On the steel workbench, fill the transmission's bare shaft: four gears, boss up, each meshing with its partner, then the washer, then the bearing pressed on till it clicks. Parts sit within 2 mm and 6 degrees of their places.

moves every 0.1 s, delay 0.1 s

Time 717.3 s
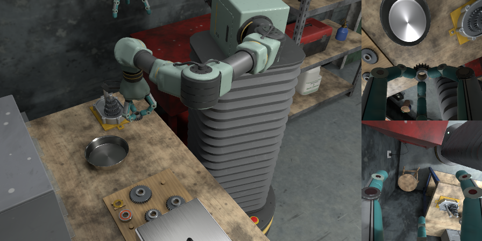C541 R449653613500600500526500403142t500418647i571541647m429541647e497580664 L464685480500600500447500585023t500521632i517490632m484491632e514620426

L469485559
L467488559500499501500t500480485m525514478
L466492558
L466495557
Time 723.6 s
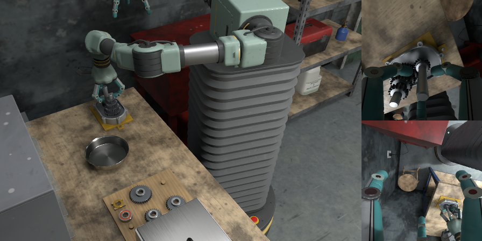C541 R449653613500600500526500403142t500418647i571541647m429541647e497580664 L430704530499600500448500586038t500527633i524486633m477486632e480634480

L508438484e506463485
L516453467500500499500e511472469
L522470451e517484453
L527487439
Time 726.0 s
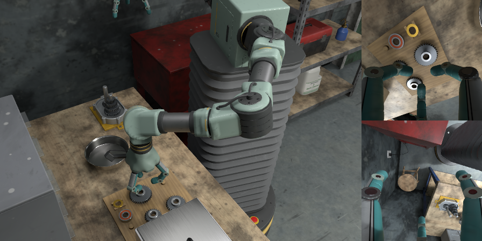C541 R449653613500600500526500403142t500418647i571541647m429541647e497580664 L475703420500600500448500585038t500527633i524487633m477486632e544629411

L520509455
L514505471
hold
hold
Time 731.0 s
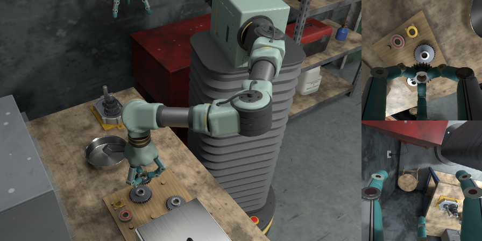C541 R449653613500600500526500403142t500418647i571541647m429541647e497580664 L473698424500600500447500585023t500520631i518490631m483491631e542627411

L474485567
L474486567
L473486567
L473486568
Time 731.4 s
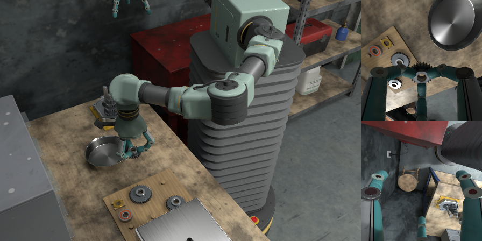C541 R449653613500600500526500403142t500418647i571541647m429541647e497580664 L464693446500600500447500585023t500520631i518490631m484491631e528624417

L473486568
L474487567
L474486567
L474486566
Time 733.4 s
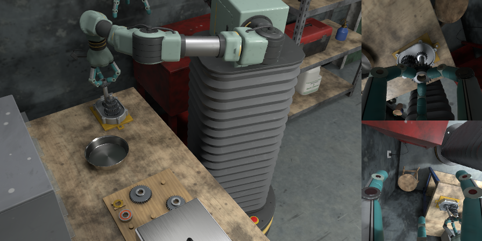C541 R449653613500600500526500403142t500418647i571541647m429541647e497580664 L429689530500600500447500585023t500520631i518490631m484491631e480623481

hold
hold
L503498497
hold
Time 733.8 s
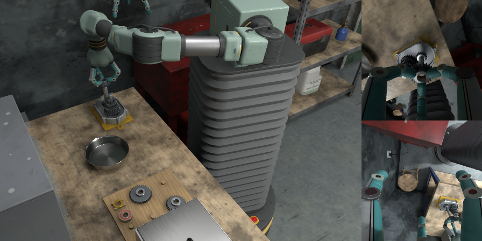C541 R449653613500600500526500403142t500418647i571541647m429541647e497580664 L429689530500600500447500585023t500520631i518490631m484491631e480623481

hold
hold
hold
L502502500
L502505500
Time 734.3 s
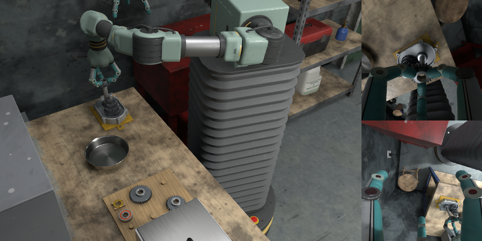C541 R449653613500600500526500403142t500418647i571541647m429541647e497580664 L430689530500600500447500585023t500520631i518490631m484491631e480623480

L502508500
L502507499
L502507499
L502506499
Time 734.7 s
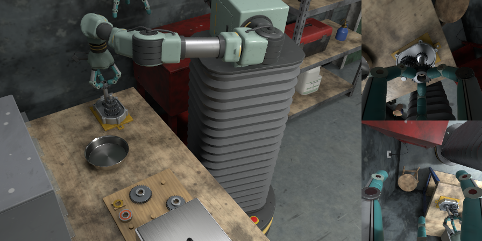C541 R449653613500600500526500403142t500418647i571541647m429541647e497580664 L430692530500600500447500585023t500520631i518490631m484491631e480625480

L502506499
L502508499
L502515499
L502524499
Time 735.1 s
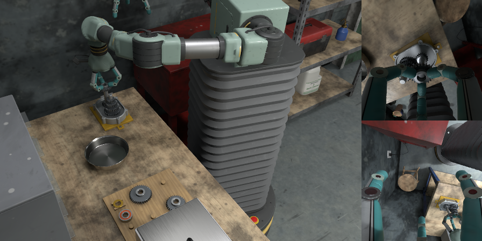C541 R449653613500600500526500403142t500418647i571541647m429541647e497580664 L430695530500600500447500585023t500520631i518490631m483491631e480626480

L502530499
L502531499
L502525499t500482487m524515477
L502517499
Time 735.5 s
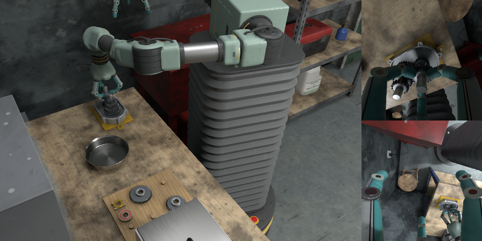C541 R449653613500600500526500403142t500418647i571541647m429541647e497580664 L430705530500600500447500585023t500520631i518490631m484491631e479632481

L502511499
L502509499
hold
L502503499
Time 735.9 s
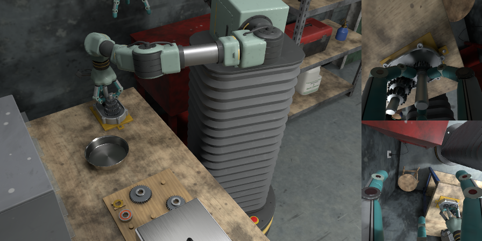C541 R449653613500600500526500403142t500418647i571541647m429541647e497580664 L430709530500600500447500585023t500520631i517490631m483491631e479636481

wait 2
Lt500490494i486508490m514509490
L501499499t500500501i499500500m501500500
Lt500502500i501499500m499499500
L501498500t500503500i502499500m498499500
L502498500t500504500i503499500m497498500
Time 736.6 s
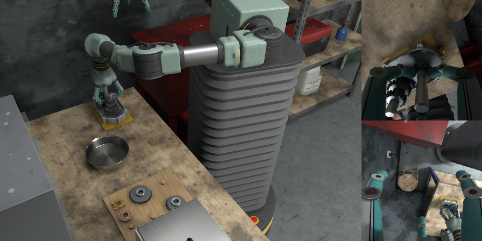C541 R449653613500600500526500403142t500418647i571541647m429541647e497580664 L430710530500600500447500585025t500521632i518490632m482490632e479636481

L502495500t500505500i504498500m495497500
L502485499i505497501m495496501
L502473499t500502501i503498501m497498501
L502456499t500501501
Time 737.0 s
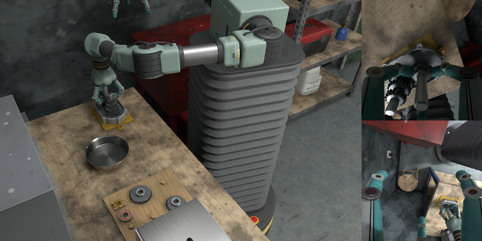C541 R449653613500600500526500403142t500418647i571541647m429541647e497580664 L430709530500600500447500585033t500525632i521488632m479488632e479636481

L503443497e501467498
L510441485e506466483
L519449471
L529466455
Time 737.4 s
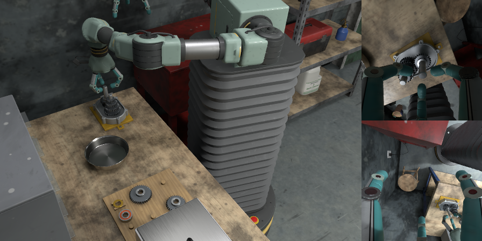C541 R449653613500600500526500403142t500418647i571541647m429541647e497580664 L430693529500600500447500585038t500527633i524487633m477487633e480626479

L535483444
L538496438
L539503437
L539507438
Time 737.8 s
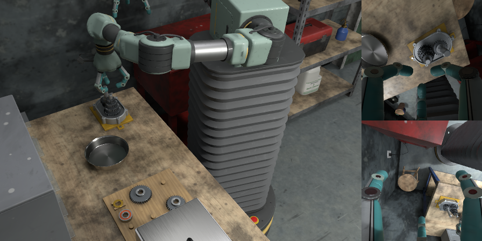C541 R449653613500600500526500403142t500418647i571541647m429541647e497580664 L440685513499600500447500585038t500527633i524487633m477487633e487620460

L539510438
L539512438
L539513438
L539514438
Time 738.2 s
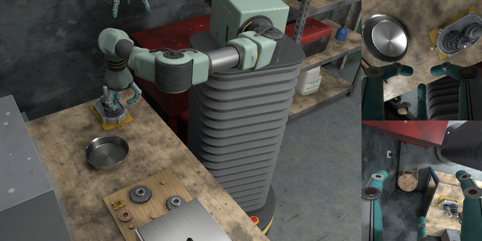C541 R449653613500600500526500403142t500418647i571541647m429541647e497580664 L452688492499600500447500585038t500527633i524487633m477487633e500621440

L540515438
L539515438
L539514439
L539514439
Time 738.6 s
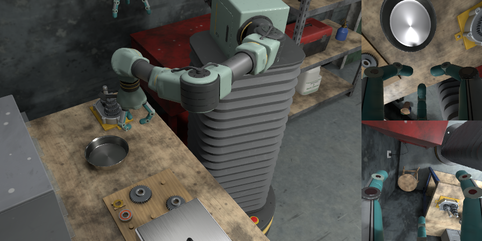C541 R449653613500600500526500403142t500418647i571541647m429541647e497580664 L464693472500600500447500585038t500527633i524487633m477487633e516623424

L539514439
L538514439
L538514439
L538514439
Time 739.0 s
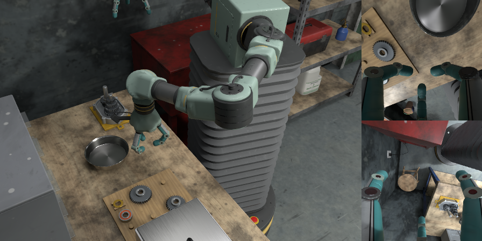C541 R449653613500600500526500403142t500418647i571541647m429541647e497580664 L476698451500600500447500585038t500527633i524487633m477487633e535626414

L538514439
L539515439
L538514441
L534512447
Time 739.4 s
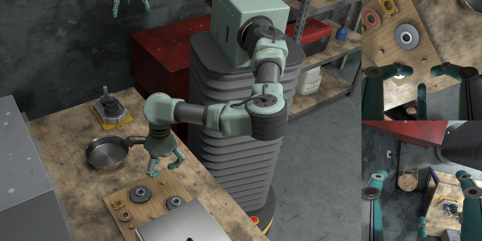C541 R449653613500600500526500403142t500418647i571541647m429541647e497580664 L488703431500600500447500585038t500527633i524487633m477487633e554629408

L528510457500501500500
L518506472
hold
hold
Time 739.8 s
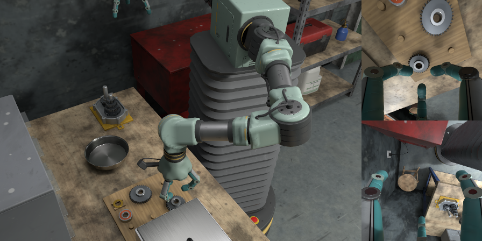C541 R449653613500600500526500403142t500418647i571541647m429541647e497580664 L498707415500600501447499585038t500527633i524487633m477487633e566631407

hold
hold
hold
hold
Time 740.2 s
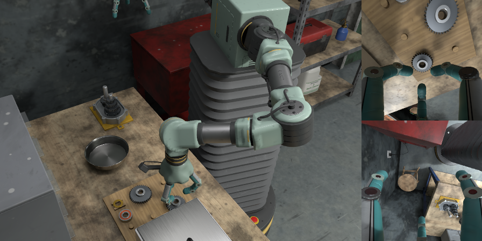C541 R449653613500600500526500403142t500418647i571541647m429541647e496580664 L498707414500600500447500585038t500527633i524487633m477487633e567632407

hold
L500498502
hold
hold
hold
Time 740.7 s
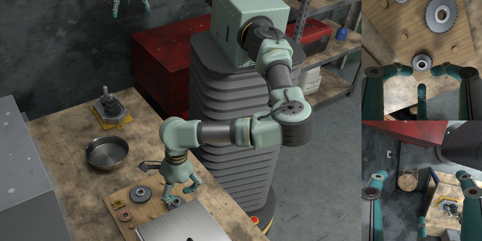C541 R449653613500600500526500403142t500418647i571541647m429541647e497580664 L498707414500600500447500585038t500527633i524487633m477487633e567632407

L501499501
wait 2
L501508501
L501517501
L501524501
L501524501
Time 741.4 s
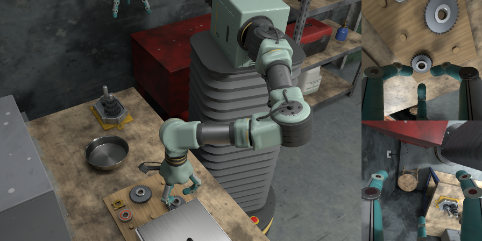C541 R449653613500600500526500403142t500418647i571541647m429541647e497580664 L498710414500600500447500585038t500527633i524487633m477487633e566632407

L501521501
L501517501
L501513500
L501509500
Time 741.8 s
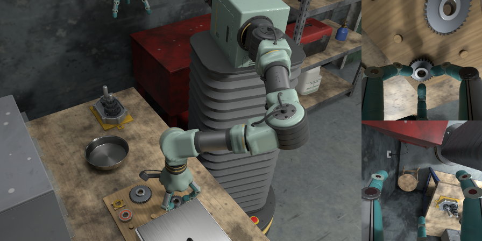C541 R449653613500600500526500403142t500418647i571541647m429541647e497580664 L498717415500600500447500585038t500527633i524487633m477487633e564634407

hold
hold
L501500501
hold
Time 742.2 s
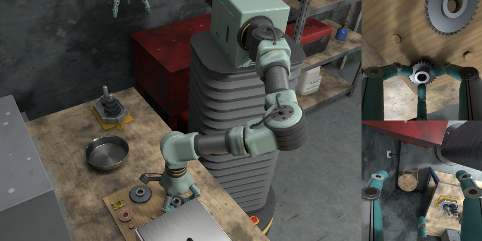C541 R449653613500600500526500403142t500418647i571541647m429541647e497580664 L498720414500600500447500585038t500527632i524487632m477487632e564635407

Lm500499500
hold
Lt500494500i496502500m504502500
Lt500495500
hold
Lt500497500i496502500m504502500
Li496502501m504502501
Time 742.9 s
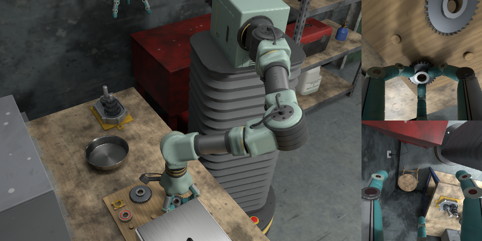C541 R449653613500600500526500403142t500418647i571541647m429541647e497580664 L498720414500600500447500585030t500522632i520488632m480488632e564635407

hold
Lt500498499i496502498m504503498
Lt500490493i485508489m515509489
Lt500482487i476513479m523514479
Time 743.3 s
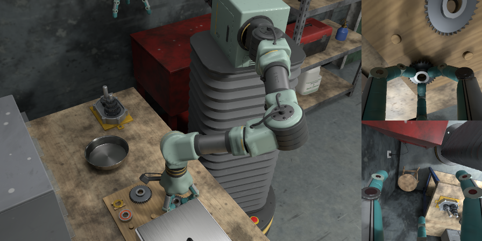C541 R449653613500600500526500403142t500418647i571541647m429541647e497580664 L498720414500600500447500585026t500521633i518490633m482489633e564635407

Lt500481486i475515477m525515477
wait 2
L501493501
L501485501
L500473502
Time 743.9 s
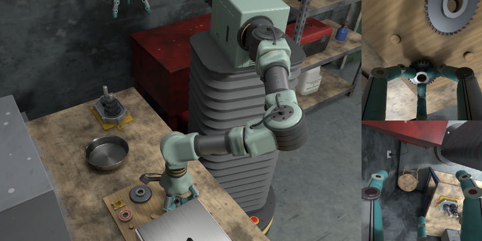C541 R449653613500600500526500403142t500418647i571541647m429541647e497580664 L498720414500600500447500585023t500520631i517490631m483490631e564635407

L498462505
L492454515
L485451527
L476458541e469484503
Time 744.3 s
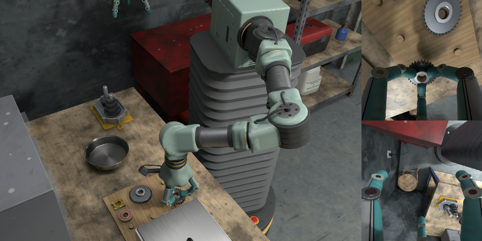C541 R449653613500600500526500403142t500418647i571541647m429541647e497580664 L498710416500600500447499585023t500520632i517490631m483490631e566633407

L470467551
L466476558
L465482561
L464484562
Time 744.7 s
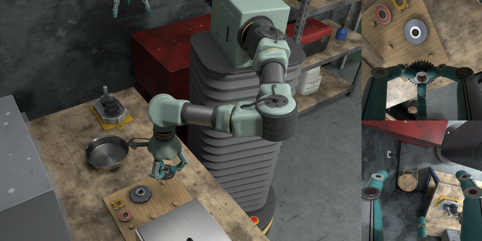C541 R449653613500600500526500403142t500418647i571541647m429541647e497580664 L489699430500600500447500585023t500520632i517490631m483490631e555628408

L465486562
L465486562
L465486562
L464486562
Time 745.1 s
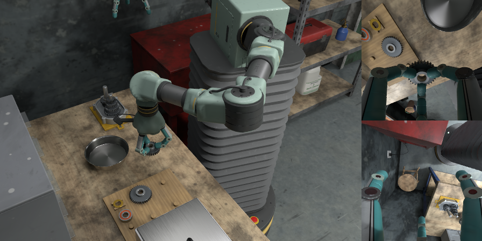C541 R449653613500600500526500403142t500418647i571541647m429541647e497580664 L477694451500600500447500585023t500520632i517490631m483490631e536625413

L464486561
L464486561500500500500
L464486561
L465486561
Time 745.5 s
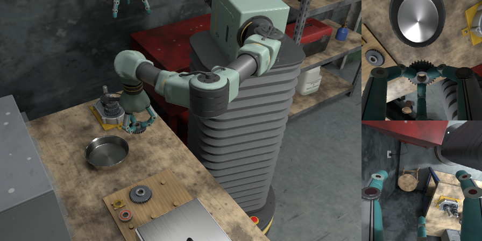C541 R449653613500600500526500403142t500418647i571541647m429541647e497580664 L465690471500600500447500585023t500520632i517490631m483490631e517623424

L465486561
L465487561
L464488561
L464491562
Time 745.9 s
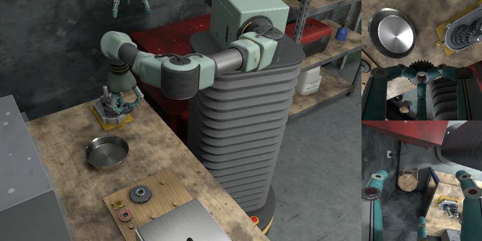C541 R449653613500600500526500403142t500418647i571541647m429541647e497580664 L453686491501600500447501585023t500520632i517490631m483490631e500621440

L465493562
L465497561
L466500559
L469502554
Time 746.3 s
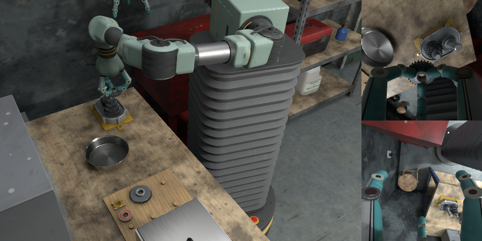C541 R449653613500600500526500403142t500418647i571541647m429541647e497580664 L440684512501600500447501585023t500520632i517490631m483490631e487620459

L474504546
L482509532
L490513518
L497511507
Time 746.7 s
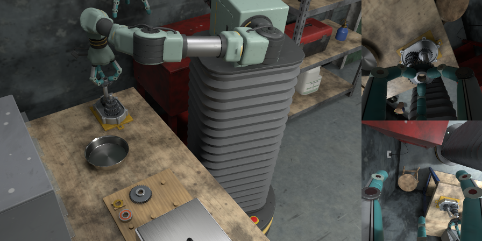C541 R449653613500600500526500403142t500418647i571541647m429541647e497580664 L431686527501600500447501585023t500520632i517490631m483490631e480622478

hold
hold
L502499499
hold
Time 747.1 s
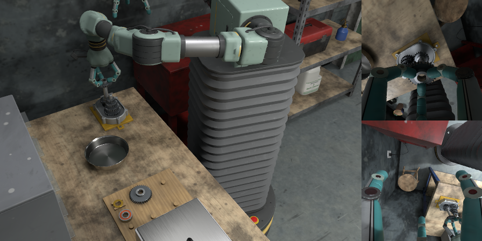C541 R449653613500600500526500403142t500418647i571541647m429541647e497580664 L429689530501600500447500585023t500520632i517490631m483490631e480624481

hold
hold
hold
L503498498
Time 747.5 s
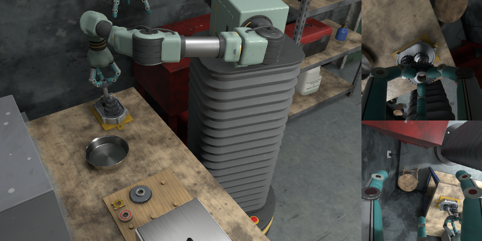C541 R449653613500600500526500403142t500418647i571541647m429541647e497580664 L429690530500600500447500585023t500520632i517490631m483490631e480624481

L503498497
hold
hold
hold
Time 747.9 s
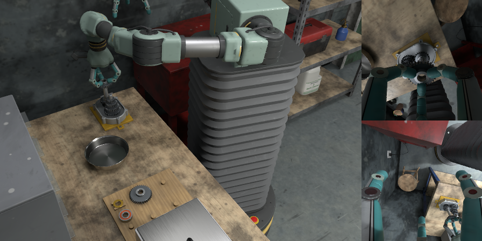C541 R449653613500600500526500403142t500418647i571541647m429541647e497580664 L430690530500600500447500585023t500520632i517490631m483490631e480624480

L501501500500499501500
L501504500
L502506500
L502506500
L502505499
